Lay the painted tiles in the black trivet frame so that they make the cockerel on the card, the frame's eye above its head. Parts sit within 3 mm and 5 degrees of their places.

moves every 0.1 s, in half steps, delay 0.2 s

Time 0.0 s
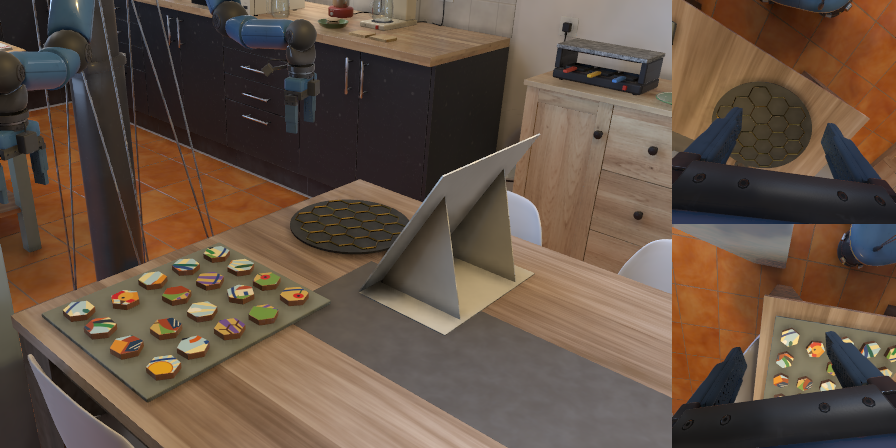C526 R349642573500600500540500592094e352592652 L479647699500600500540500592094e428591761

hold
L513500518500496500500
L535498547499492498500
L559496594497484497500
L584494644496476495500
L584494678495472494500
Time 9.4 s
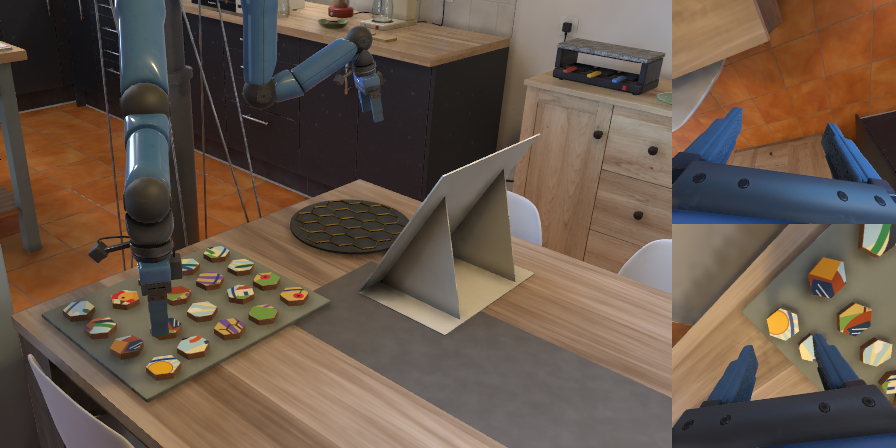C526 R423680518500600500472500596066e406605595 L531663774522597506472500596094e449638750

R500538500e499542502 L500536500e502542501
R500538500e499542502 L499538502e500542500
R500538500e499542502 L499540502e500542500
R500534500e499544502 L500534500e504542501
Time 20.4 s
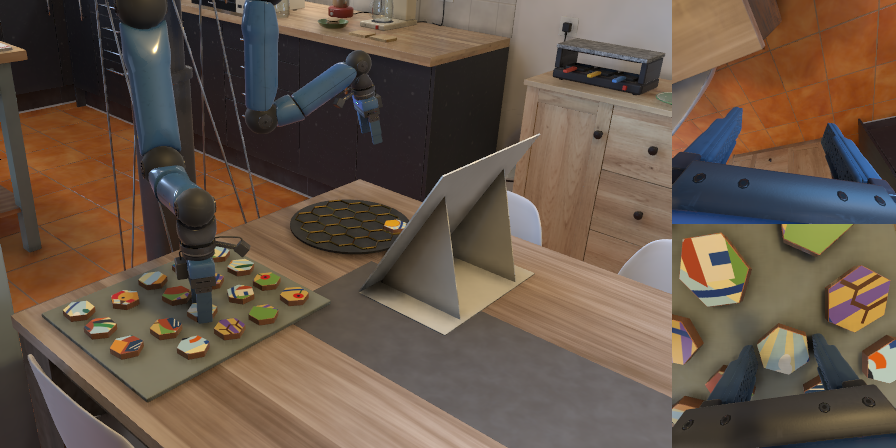C526 R433703564500600500531500405066e402653638 L531679774521597506472500596094e450657750

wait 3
R500500500500500500490
hold
hold
R502478501
R505458506500498500500
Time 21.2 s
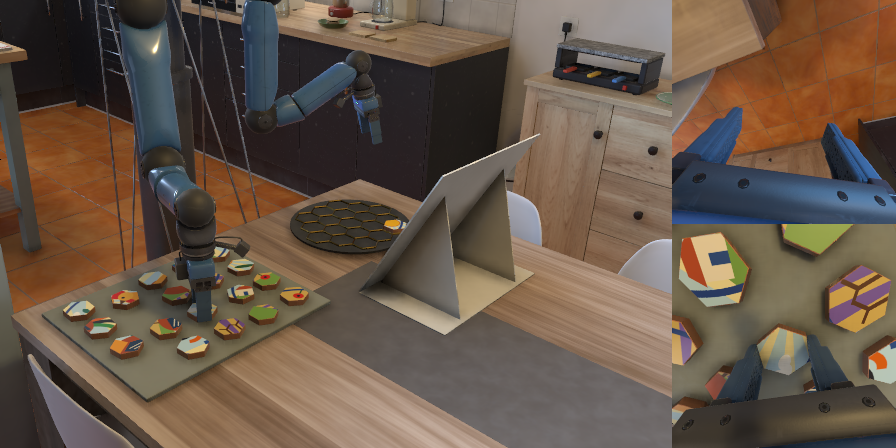C526 R433703564500600500531500405053e402653638 L531679774521597506472500596094e450657750

R523456523500492500500
R543468543500486500500
R565478563500480500500
R581484575500476500500
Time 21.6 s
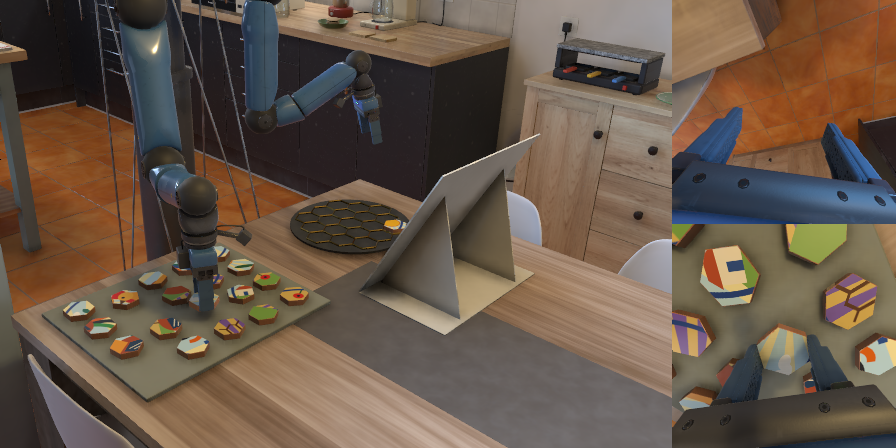C526 R435696566500600500533500406053e403653638 L531679774521597506472500596094e450657750

R588490583503474500500
R590492587503474500500
R590496587501474498500
R590498587501472498500
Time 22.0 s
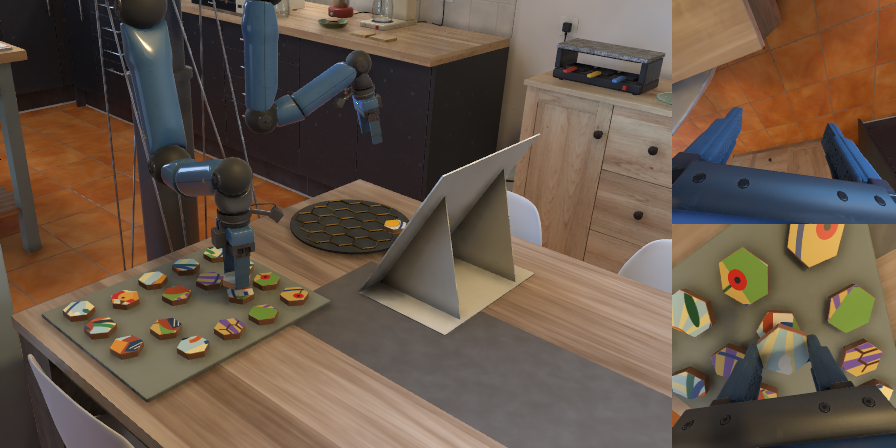C526 R452693582500600500549500413053e406654644 L531679774521597506472500596094e450657750

R593498586501472498500
R593500586501474498500
R593500586501474498500
R590498587500472500500
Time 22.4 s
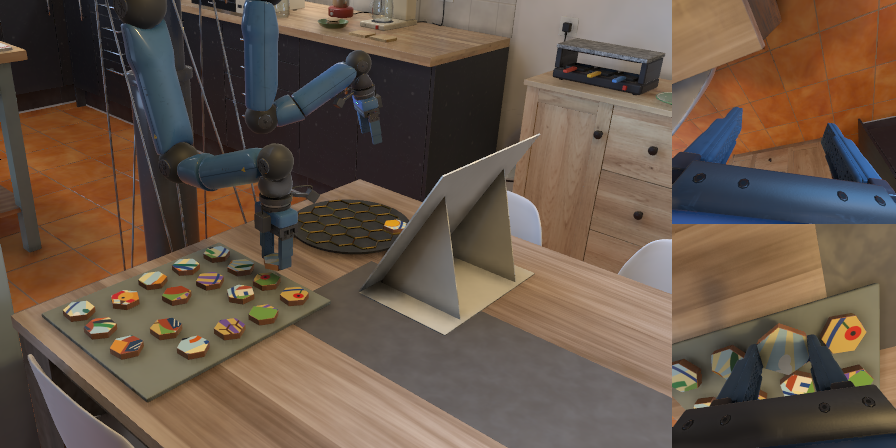C526 R472692601500600500566500425053e411654649 L531679774521597506472500596094e450657750

R591498585500472500500
R593500586501472498500
R593498586501472498500
R593498586501474498500
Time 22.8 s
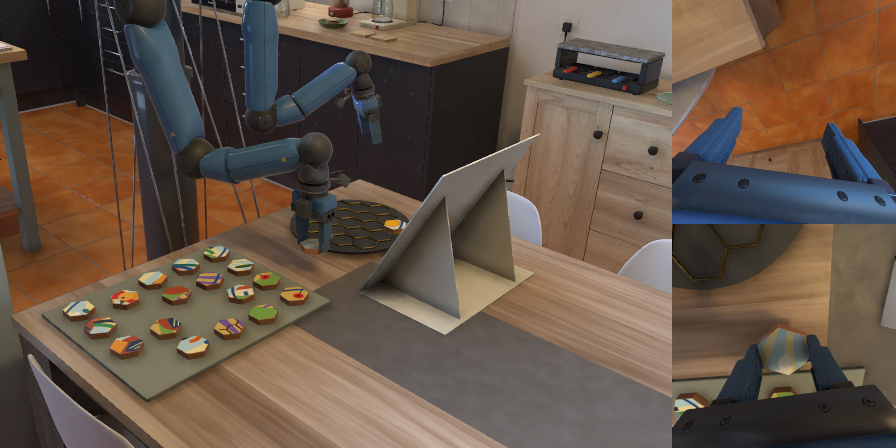C526 R491692620499600500580500440053e420651651 L531679774521597506472500596094e450657750

R593500586501474498500
R590504587501472498500
R586506581501474498500
R580508574501478498500
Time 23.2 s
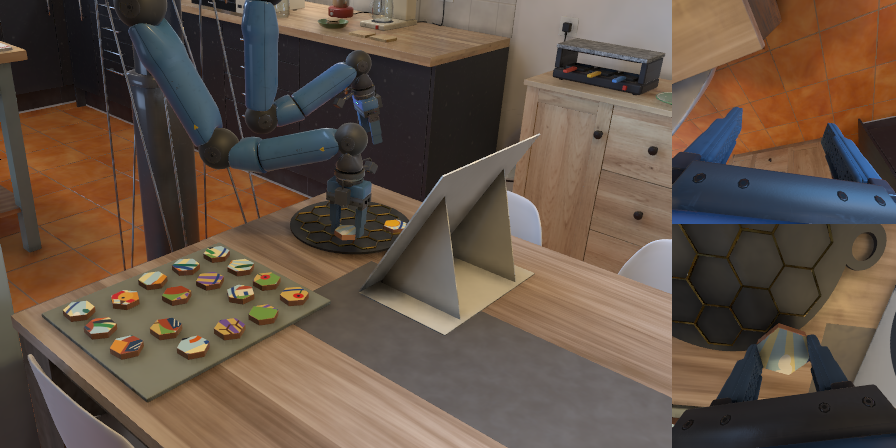C526 R511692639500600500591500458053e434646655 L531679774521597506472500596094e450657750

R560512556501482498500
R539514535500488497500
R519508515500494497500
R506502505
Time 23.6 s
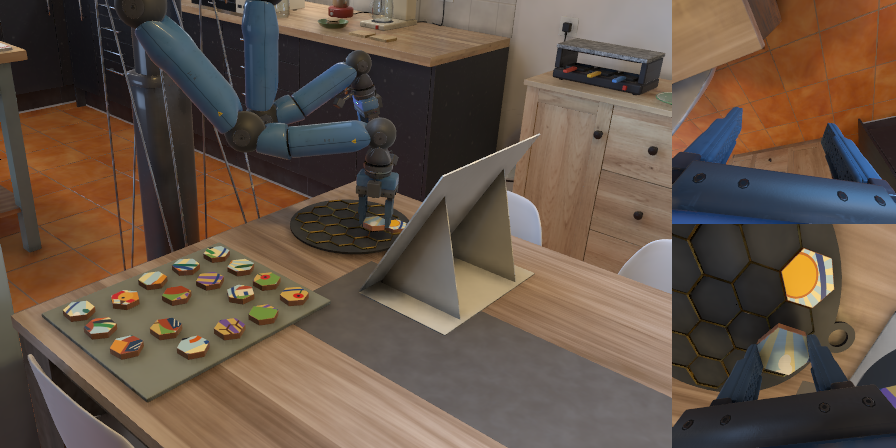C526 R528695655499600500596501474053e448637660 L531679774521597506472500596094e450657750

hold
hold
R502518497
R504534495
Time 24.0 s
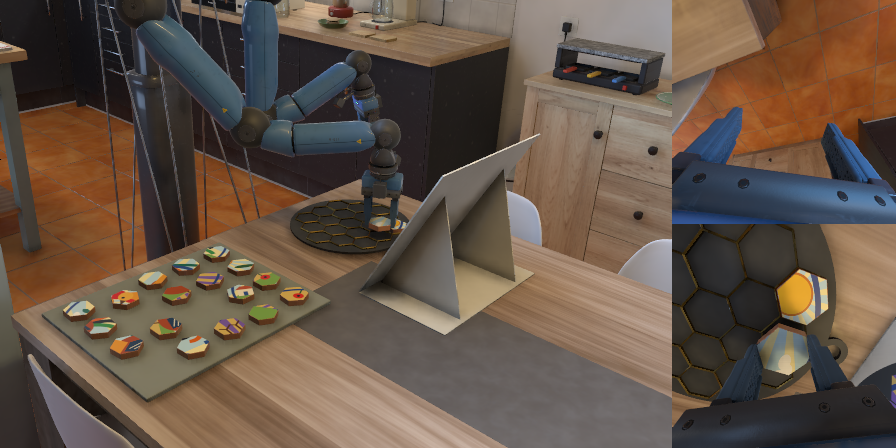C526 R530696657501600500597499476053e450636661 L531679774521597506472500596094e450657750

R502530497
R501516498500500500513
R500506500
hold
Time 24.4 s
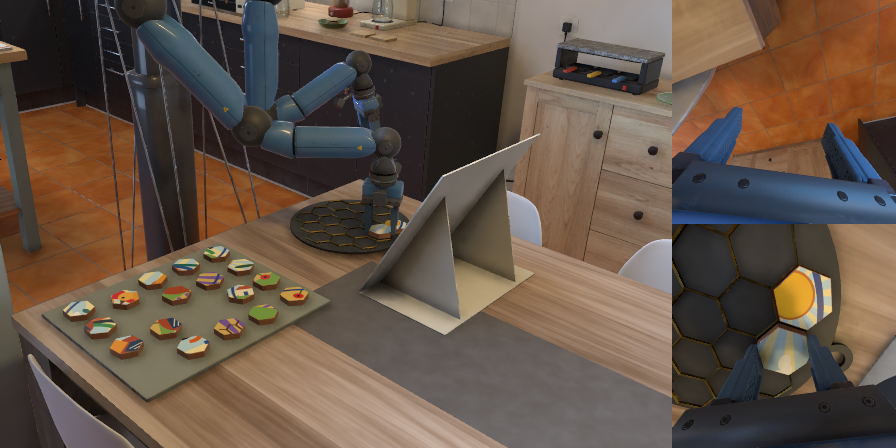C526 R531701657500600500597500476053e451635661 L531679774521597506472500596094e450657750

hold
hold
hold
R496478499
R491456495
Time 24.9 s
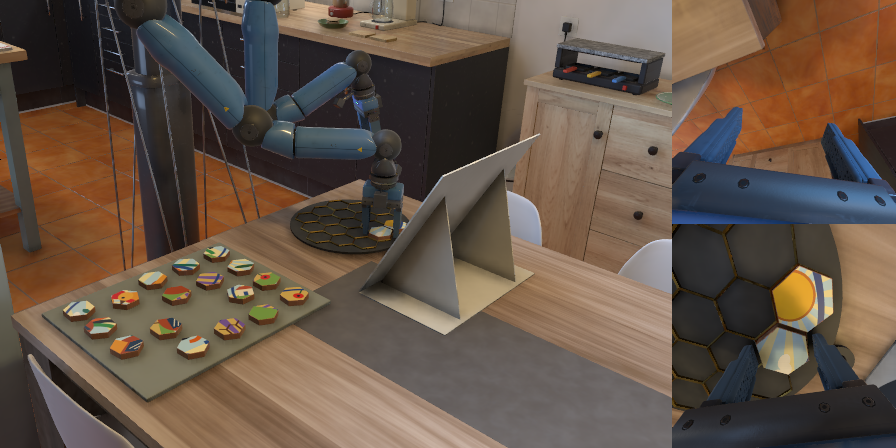C526 R531702657500600500597500476066e451634661 L531679774521597506472500596094e450657750

R472458484
R449470471
R424480454
R407488444
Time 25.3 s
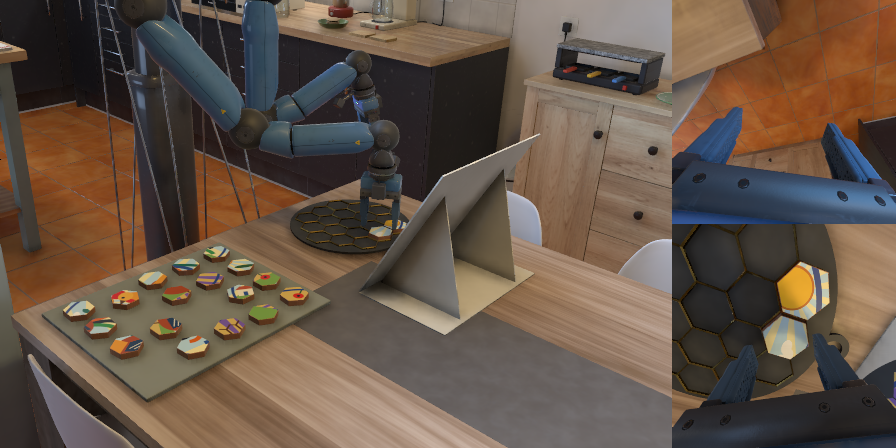C526 R528695655501600500597499476066e448637660 L531679774521597506472500596094e450657750

R397496441
R394500438
R392502437
R392502437
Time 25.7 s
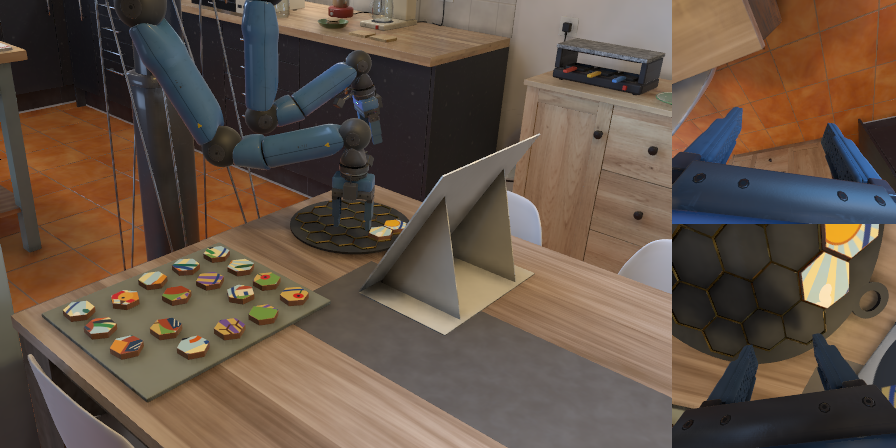C526 R509692644501600500597499476066e431648657 L531679774521597506472500596094e450657750

R393502436
R393502436499502502500
R392502437
R392502437
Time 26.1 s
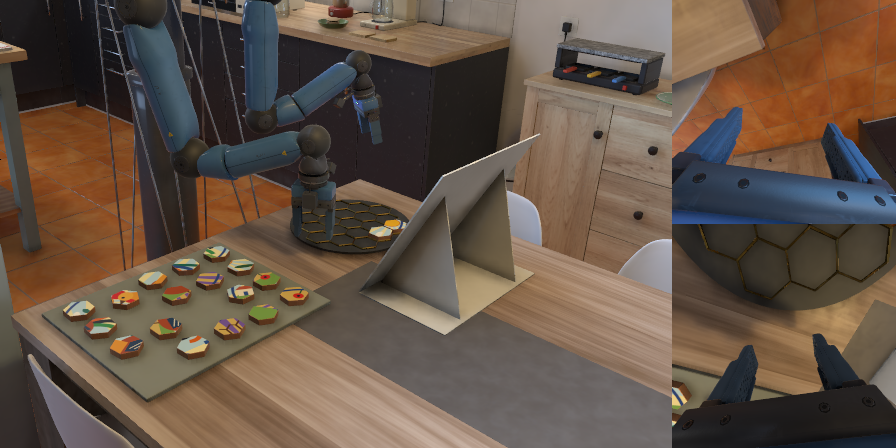C526 R486692630501600500597499476066e413654656 L531679774521597506472500596094e450657750

R393502436
R395502437
R394502438
R392502437
